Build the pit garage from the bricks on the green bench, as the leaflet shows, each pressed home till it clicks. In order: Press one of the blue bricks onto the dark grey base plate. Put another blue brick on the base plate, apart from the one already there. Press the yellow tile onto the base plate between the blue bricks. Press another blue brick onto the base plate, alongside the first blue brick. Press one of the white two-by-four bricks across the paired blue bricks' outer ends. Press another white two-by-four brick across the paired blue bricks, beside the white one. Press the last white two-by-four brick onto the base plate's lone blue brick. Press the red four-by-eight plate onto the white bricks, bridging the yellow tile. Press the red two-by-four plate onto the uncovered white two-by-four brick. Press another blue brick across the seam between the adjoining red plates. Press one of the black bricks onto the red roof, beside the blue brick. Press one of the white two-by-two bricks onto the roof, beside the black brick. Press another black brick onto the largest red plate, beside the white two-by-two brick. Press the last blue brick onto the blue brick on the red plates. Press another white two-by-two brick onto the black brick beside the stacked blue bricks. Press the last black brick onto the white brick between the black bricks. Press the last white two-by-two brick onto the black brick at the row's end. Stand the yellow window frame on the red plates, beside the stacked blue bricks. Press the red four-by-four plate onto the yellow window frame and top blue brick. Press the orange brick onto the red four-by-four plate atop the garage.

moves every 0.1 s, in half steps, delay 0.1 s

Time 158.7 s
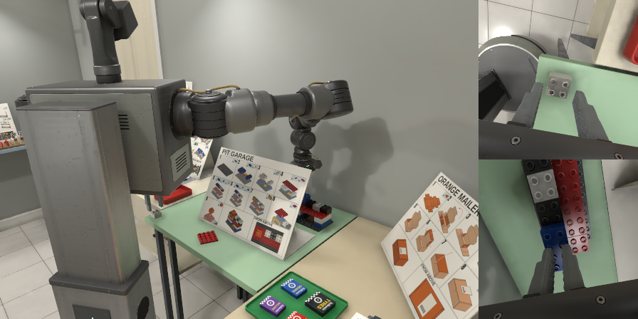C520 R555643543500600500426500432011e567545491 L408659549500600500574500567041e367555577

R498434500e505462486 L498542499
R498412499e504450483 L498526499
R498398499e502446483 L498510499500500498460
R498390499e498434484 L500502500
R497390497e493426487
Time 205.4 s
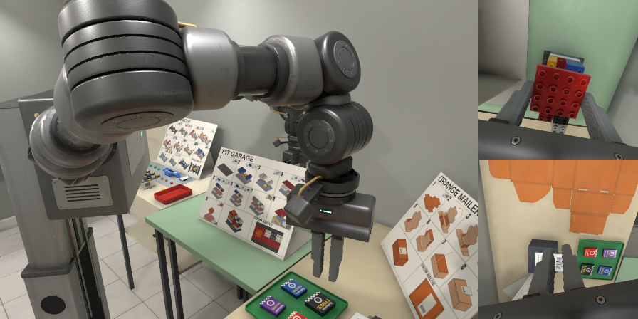C520 R528586349500600500412500547011e474508322 L551636540500600499574501567063e495541552

L504538498e505540490
L498516500e500520500
hold
hold
hold
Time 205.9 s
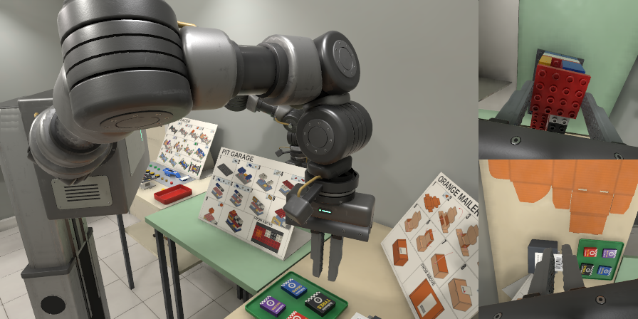C520 R528586349500600500412500547011e474508322 L552641540500600500574500567063e495546551

hold
L498510498
L498518496502498502500
L500518498
L500512498
L500510500
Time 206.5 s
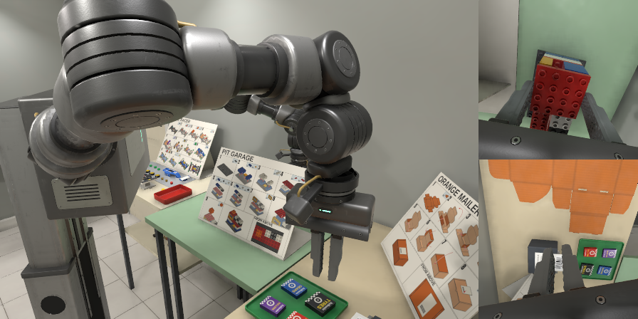C520 R528586349500600500412500547011e474508322 L552644540499600500573500568063e496549549

L498512500
hold
hold
hold
L498512500500500500510
hold
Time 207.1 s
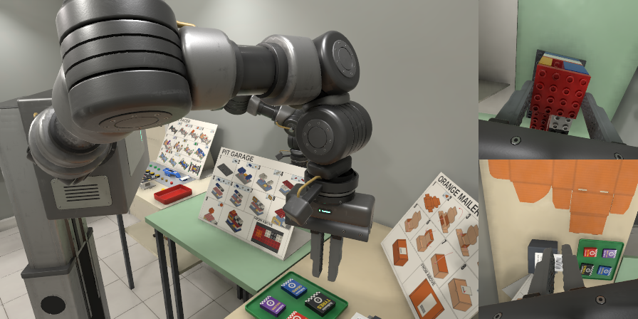C520 R527586349500600500412500547011e474508322 L552644540500600501573500568063e496549549

hold
hold
L500488500
L500472500
L500468500498500500500
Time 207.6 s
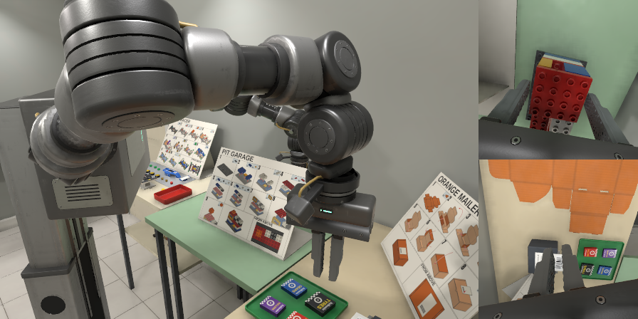C520 R528586349500600500412500547011e474508322 L552644540500600501573500568073e496548549

L500482500
L498494500
hold
L500498500500500500465
hold
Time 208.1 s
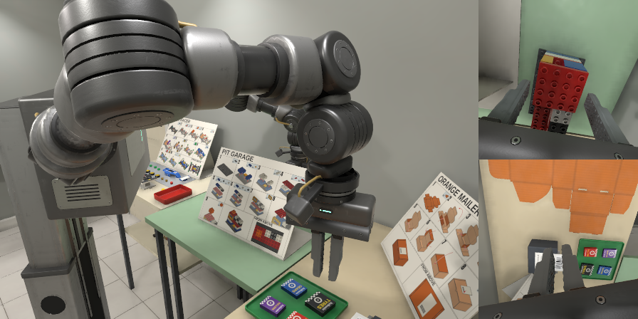C520 R528586349500600500412500547011e474508322 L552641540500600500573500568073e495546551

hold
hold
hold
hold
L500504500
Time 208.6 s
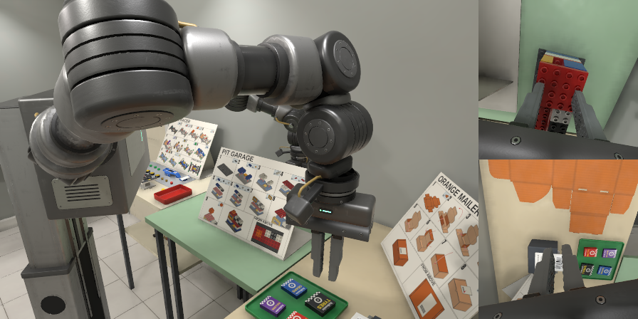C520 R528586349500600500412500547011e474508322 L552640540500600500573500568038e495546550

L500510500
L500516502
L500520500
L498528500
L498534500
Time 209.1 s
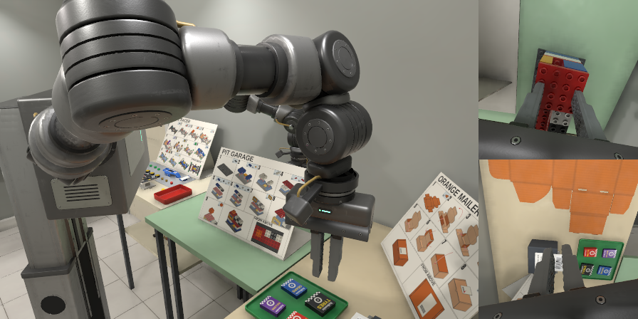C520 R527586349500600500412500547011e474508322 L552642540500600500573500568037e496548550

L500538500
hold
L498524502
L498510502
L498502502
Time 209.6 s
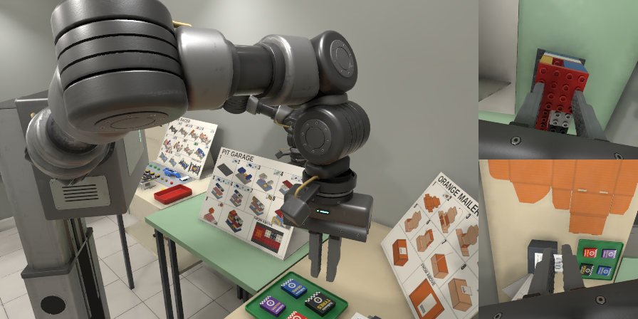C520 R527586348500600500412500547011e474508322 L552642540501600500573499568037e496548550

hold
hold
hold
L500502500
L500502500
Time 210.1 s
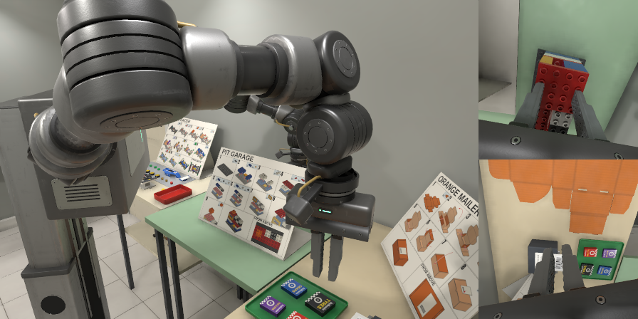C520 R527586349500600500412500547011e474508322 L552642540500600500573500568038e496548550

L489494507
L472482521500502500500
L447478540500504500503e467462579
L421488558500504500500
L404500570500504500500
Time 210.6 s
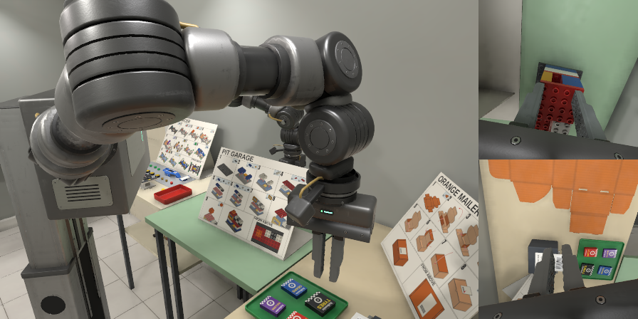C520 R528586349500600500412500547011e474508322 L541639548500600501575500566041e489542565

L397510575498504500500
L397518575498504502500
L397522575500504502500
L397524575500506500500e415504581
L395528575500506500500
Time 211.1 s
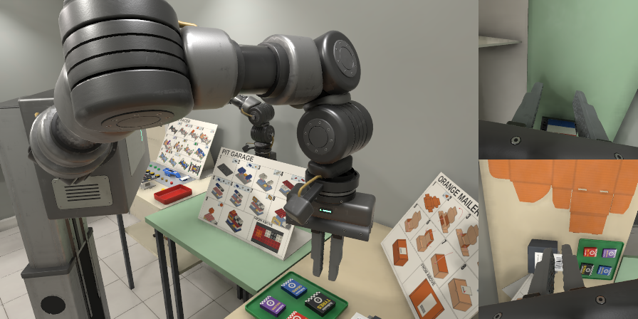C520 R528586349500600500412500547011e474508322 L514644568500600500578500563041e467542592

Re500500500 L397532575500504502500e404524570
L395534577500504502500
L399536573500504500500
L406538568500504500500e403528544
L421536558500504500500e420528531
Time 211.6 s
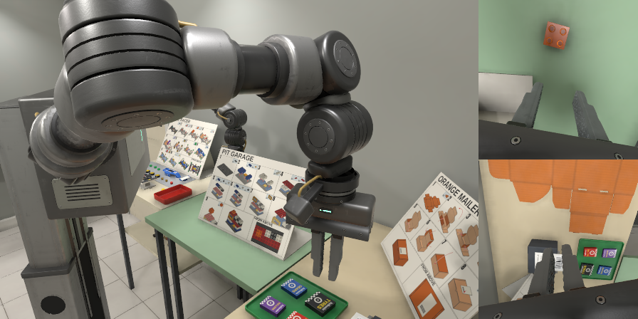C520 R527586349500600500412500547011e474508322 L487653587500600500580500560041e441549607

L441534544500504500500
L465528526
L485514512
hold
hold
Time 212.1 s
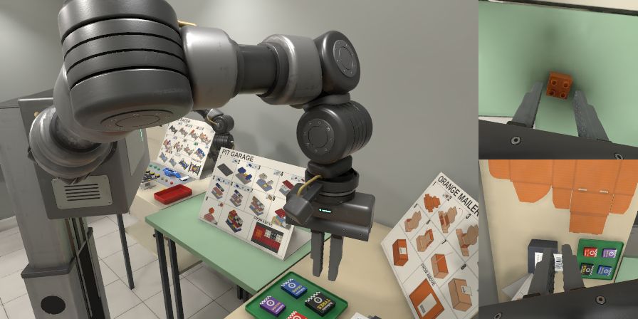C520 R528586349500600500412500547011e474508322 L478659594500600500581500558041e432551610

hold
L500524500
L502544500
L502538500
L502516500500500500460
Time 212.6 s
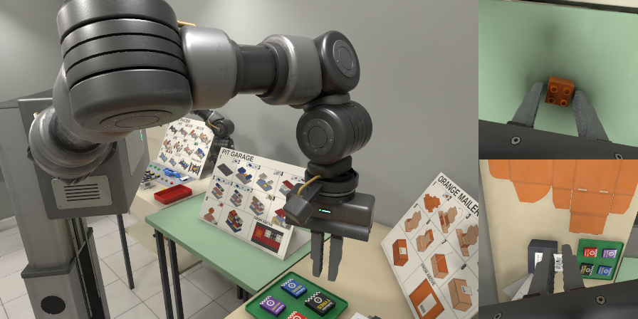C520 R528586349500600500412500547011e474508322 L478665594500600500581500558041e435554609

L500504500
hold
hold
L502496498
L513476491500498500500
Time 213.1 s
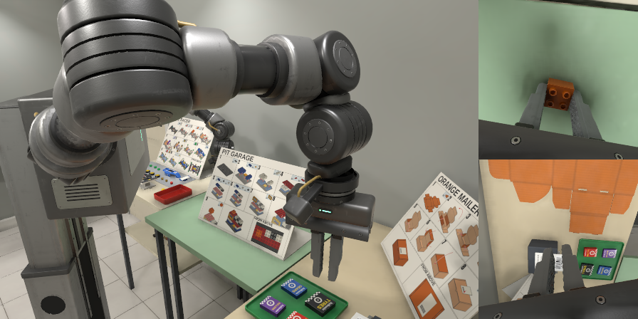C520 R527586349500600500412500547011e474508322 L479665594500600500581500559030e435555609

L526452481
L551440461500498500500
L572440446500496500500
L590446435e584474465
L596452430500496502500
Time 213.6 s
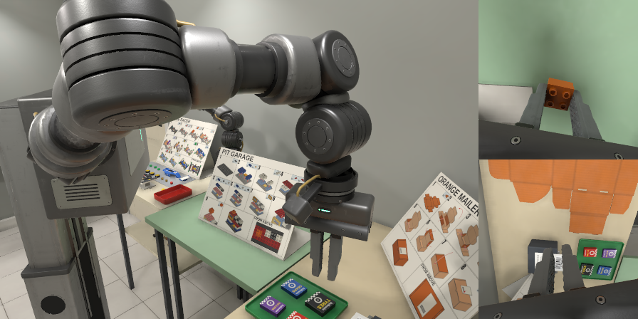C520 R527586349500600500412500547011e474508322 L494651583500600500579500561030e447549605

L598458428500494502500
L599462426500494500500
L599466426
L599470426500496500500
L603474425500494500500
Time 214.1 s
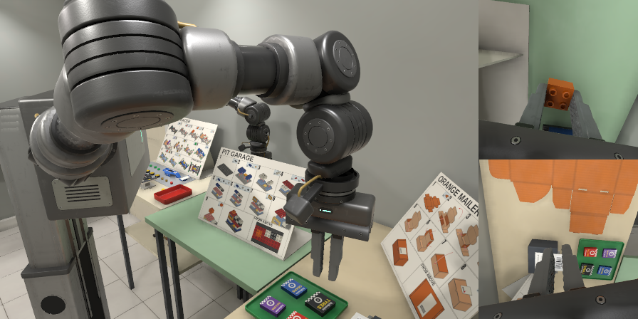C520 R527586349500600500412500547011e474508322 L520641563500600500577501564030e472545588

L603478425e585486405
L603480425502496498500e580490392
L599482426502496498500
L583492437500496498500
L563500455
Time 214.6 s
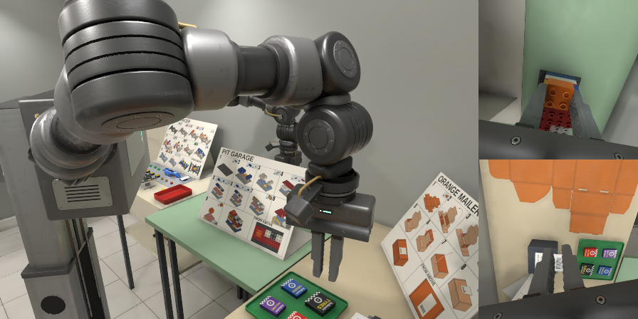C520 R528586349500600500412500547011e474508322 L546637544499600500574500567030e492545560

L537506474500498498500
L517506488
L506506499
hold
hold
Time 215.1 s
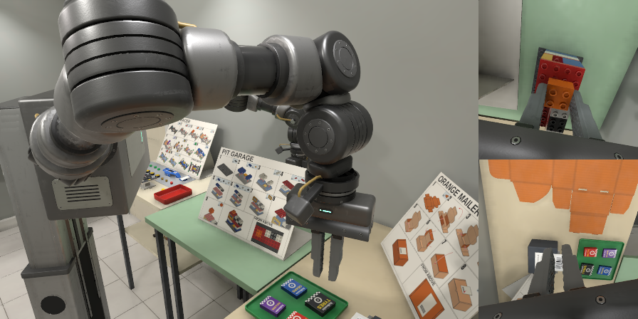C520 R527586349500600500412500547011e474508322 L552638540500600500573500568030e495547552

hold
L498506500500500502500
L496514502
L496516502
L500512502
L500514500
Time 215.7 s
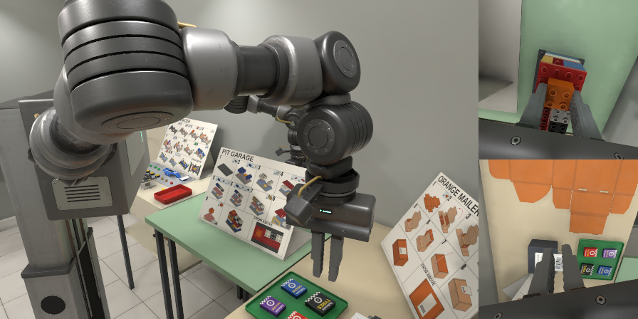C520 R528586349500600500412500547011e474508322 L551640540499600500573500568030e495549551

L498518500
L498518500
hold
L500506500
L500502500
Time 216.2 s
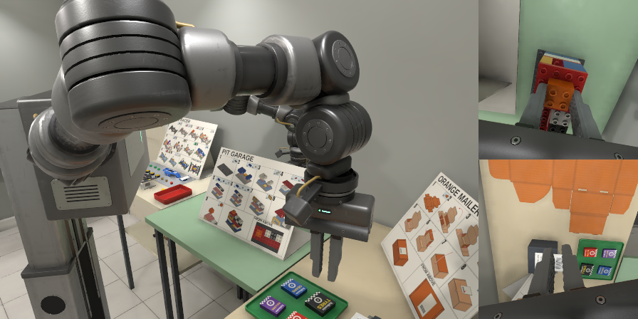C520 R527586349500600500412500547011e474508322 L551641540500600500573500568030e495550551

hold
hold
L498502500
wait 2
R500500500500500500540 L500500500500500500511
R500500500500500500540
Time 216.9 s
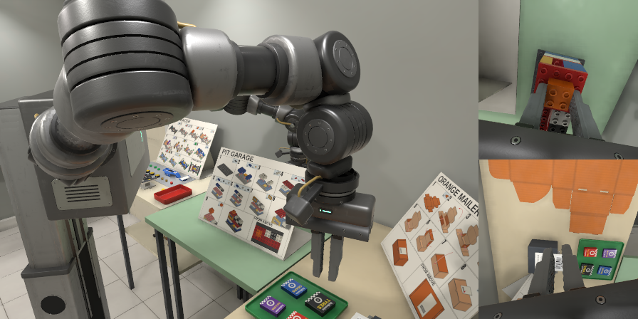C520 R527586349500600500412500547011e474508322 L551641540500600500573500568030e495550551

R500500500500500498540
R500498500500500498540
R500498500500500500540 L498494500
R500500500500500500540 L498486502
R500500502500500500531 L498470504
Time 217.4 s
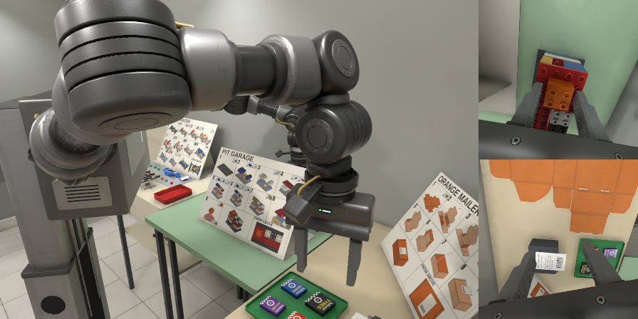C520 R528586349500600500412500547076e474509322 L551641540500600500573500568041e495549552

L495450506
R498500500 L486428515
L475416525500500500540e477432546
L466412536500500500540e468422553
L457414546500500502540e460418554
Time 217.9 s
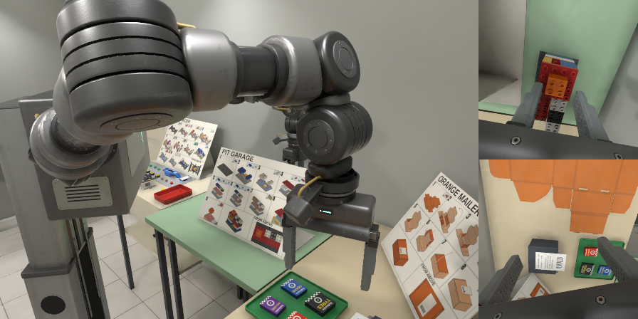C520 R528586349500600500412500547100e474508321 L548624544501600500573499568041e490534561

L452426551498500502540
L452438549500500502539e452448555
L457464544e459458542
L468486533
L482498518
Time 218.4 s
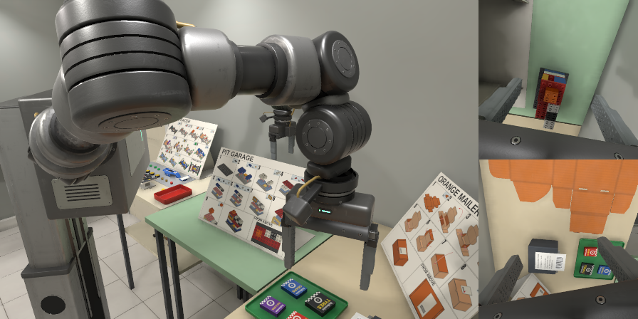C520 R527586349500600500412500547100e474508321 L536609556500600500573500568100e479521574

L495500506
hold
L500500500
hold
hold
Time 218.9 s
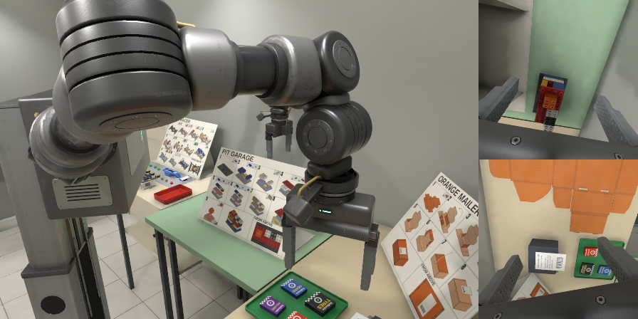C520 R528586349500600500412500547100e474508321 L535609558500600500573500568100e479521575

hold
hold
hold
hold
hold
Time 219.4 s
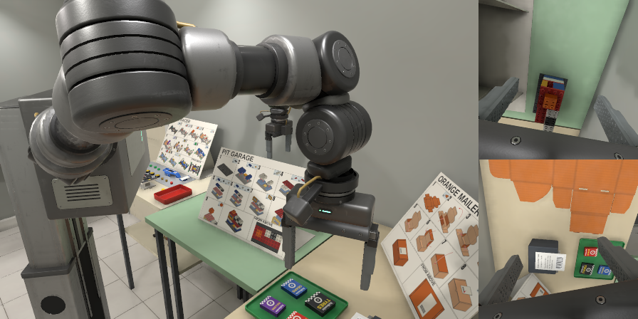C520 R528586349500600500412500547100e474508321 L535609558499600500573500568100e479521575

hold
hold
hold
hold
hold
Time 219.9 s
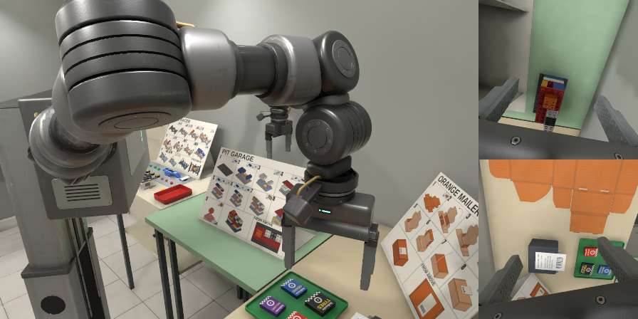C520 R527586349500600500412500547100e474508321 L535609558500600500573500568100e479521575

done
